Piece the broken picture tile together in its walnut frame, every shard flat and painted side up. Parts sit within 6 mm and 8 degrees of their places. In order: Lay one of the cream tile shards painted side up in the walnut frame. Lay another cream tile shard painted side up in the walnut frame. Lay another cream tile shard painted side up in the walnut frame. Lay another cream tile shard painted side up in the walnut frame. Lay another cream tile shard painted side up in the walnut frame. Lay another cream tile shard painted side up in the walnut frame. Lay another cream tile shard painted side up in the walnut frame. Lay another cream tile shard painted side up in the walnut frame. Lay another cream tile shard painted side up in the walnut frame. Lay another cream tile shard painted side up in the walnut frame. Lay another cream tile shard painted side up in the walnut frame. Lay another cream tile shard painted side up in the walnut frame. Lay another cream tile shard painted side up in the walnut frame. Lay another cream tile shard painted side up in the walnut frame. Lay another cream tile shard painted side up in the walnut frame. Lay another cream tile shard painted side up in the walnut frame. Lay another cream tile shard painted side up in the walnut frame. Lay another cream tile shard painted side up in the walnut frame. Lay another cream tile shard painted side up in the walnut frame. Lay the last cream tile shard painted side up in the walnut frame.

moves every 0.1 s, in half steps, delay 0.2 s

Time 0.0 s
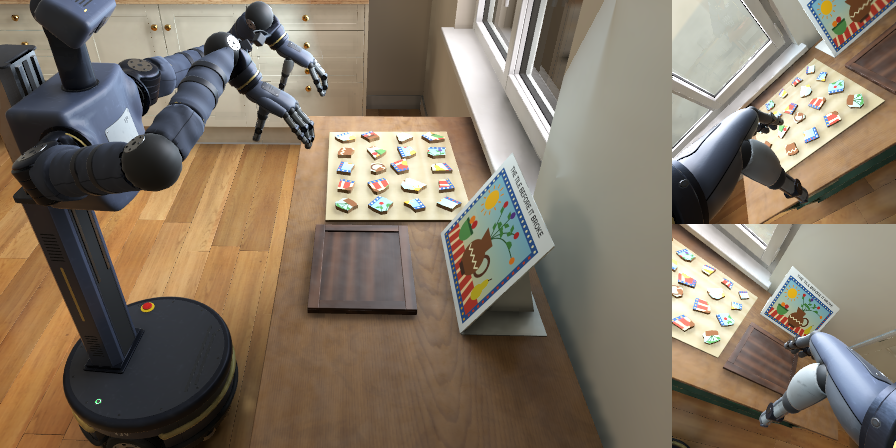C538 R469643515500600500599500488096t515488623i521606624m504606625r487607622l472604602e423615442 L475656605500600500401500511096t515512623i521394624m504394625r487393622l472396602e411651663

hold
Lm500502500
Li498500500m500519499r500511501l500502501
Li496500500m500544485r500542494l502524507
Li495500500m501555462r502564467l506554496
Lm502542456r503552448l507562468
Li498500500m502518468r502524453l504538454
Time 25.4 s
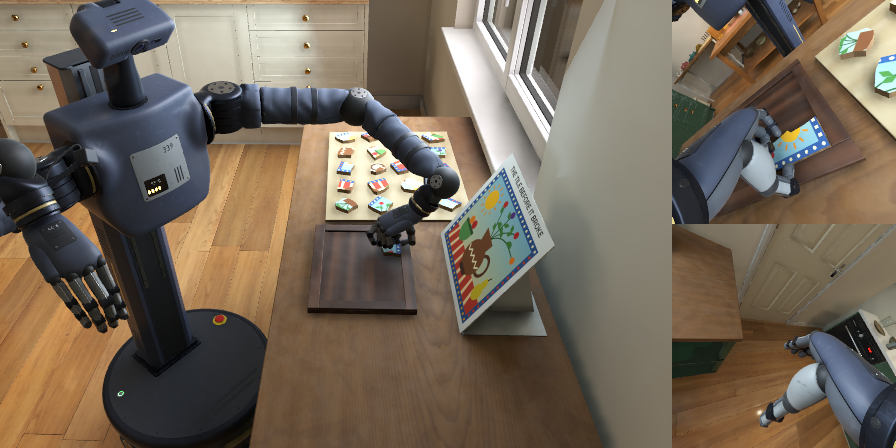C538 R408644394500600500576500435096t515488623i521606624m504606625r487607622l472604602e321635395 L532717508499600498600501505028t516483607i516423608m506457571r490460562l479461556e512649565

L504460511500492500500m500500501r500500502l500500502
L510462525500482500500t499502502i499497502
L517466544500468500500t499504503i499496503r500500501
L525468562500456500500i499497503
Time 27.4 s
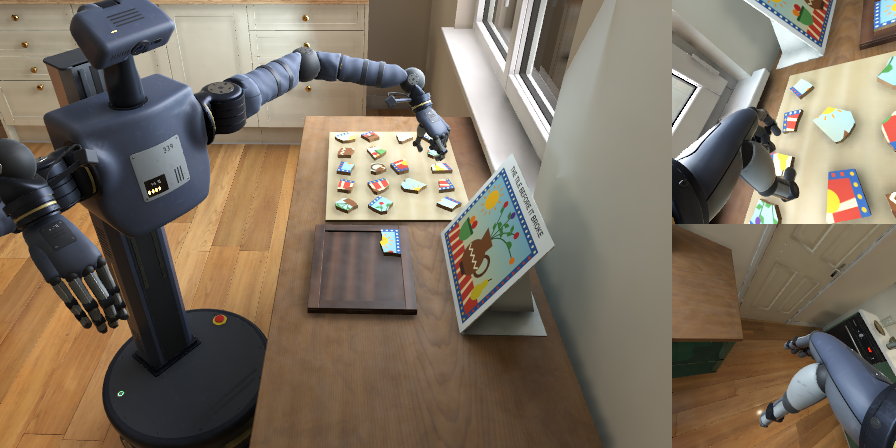C538 R408643394500600500576500435096t515488623i521606624m504606625r487607622l472604602e321635395 L568704599500600500432500573034t515487610i515419611m506457574r490460566l479461559e477644623

L533524583501438499500
L528526565501450501500
L521526548501464501500
L513526530503476500500
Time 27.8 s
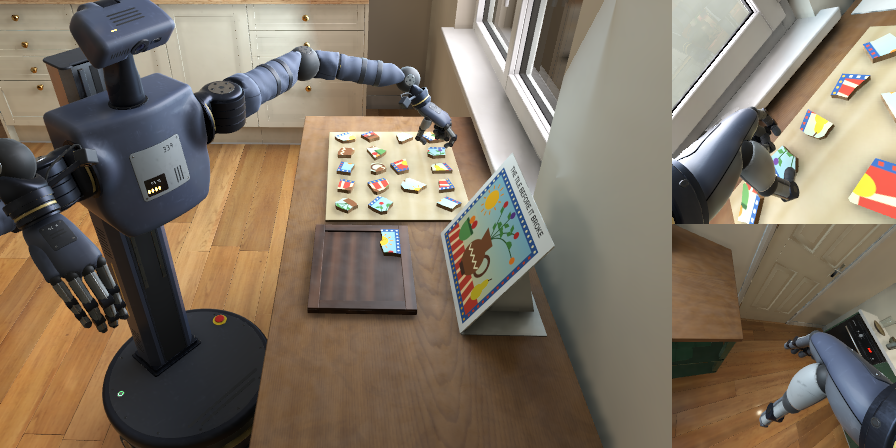C538 R408644394500600500576500435096t515488623i521606624m504606625r487607622l472604602e321635395 L576708619500600499405500530034t515487610i515419611m506457574r490460566l479461559e476643623

L507516514
L502508504
L501502499500500500500
hold
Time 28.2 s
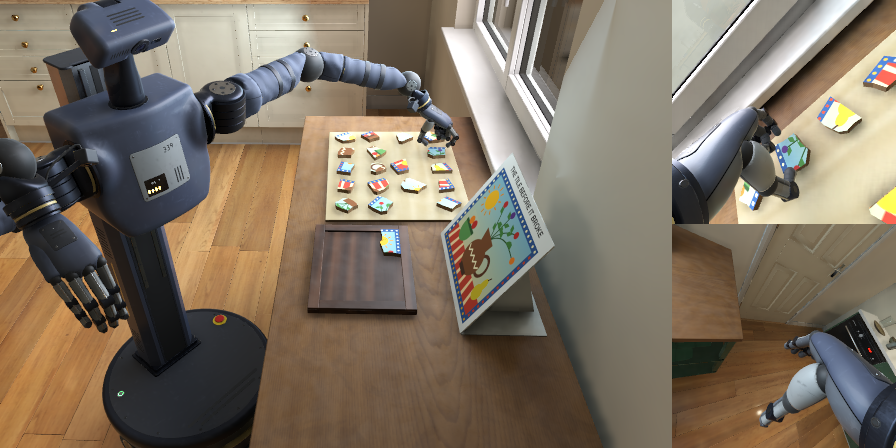C538 R408644394500600500576500435096t515488623i521606624m504606625r487607622l472604602e321635395 L578712625500600500401500516034t515487610i515419611m506457574r490460566l479461559e479644621

hold
L499508499500504500500
L499518499500506500500
L499522499
L500518500
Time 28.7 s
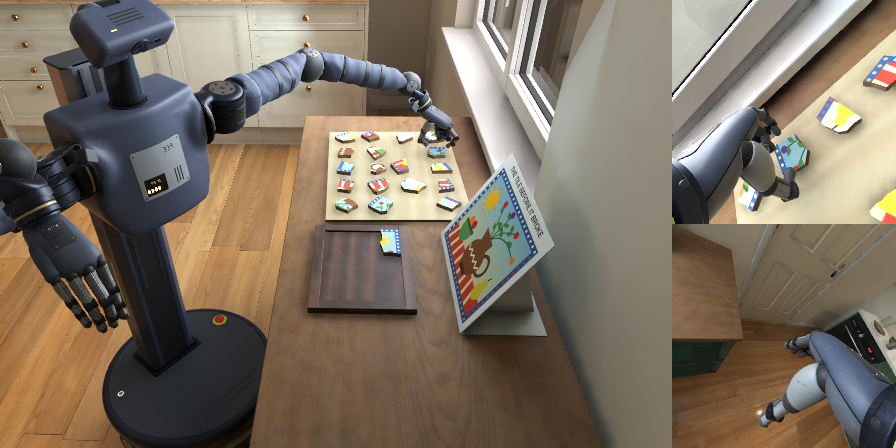C538 R408644394500600500576500435096t515488623i521606624m504606625r487607622l472604602e321635395 L578713625500600500401500517034t515487610i515419611m506457574r490460566l479461559e479644621

L500512500
L500508500
hold
hold
